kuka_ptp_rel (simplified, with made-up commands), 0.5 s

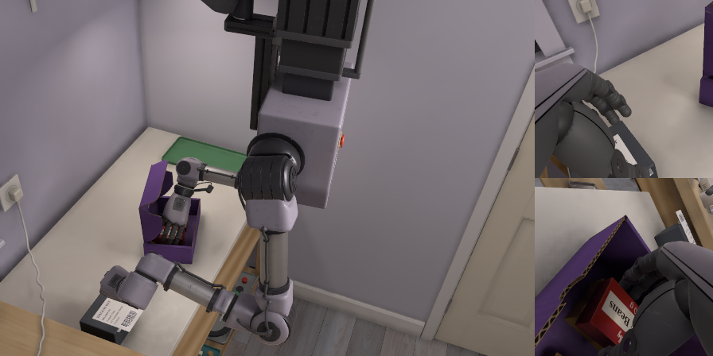R joints -4 -5 96 35 -85 -109, 385 -128 48, 30 6 -95, -19 98 0, 65, tips 15 6 124, 24 87 126, 5 87 126, -14 87 122, -36 86 110. L joints -15 15 120 45 -65 -10, 388 204 167, -3 -39 -92, -93 35 -12, 56, tips 15 -11 125, 24 -82 126, 5 -82 125, -14 -83 122, -35 -82 110. Torso joints 679. Base. Camera -92 1099 1380, 12 -76 -64, -98 -21 7

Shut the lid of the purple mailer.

R: PTP_REL {A1 -3.43, A2 -0.46, A3 10.15, A4 -0.54, A5 -5.79, A6 3.45}
R: GRIP(66.3)
R: SET_little({little_x -0.2, little_y 1.0, little_z -0.2})
L: GRIP(56.5)
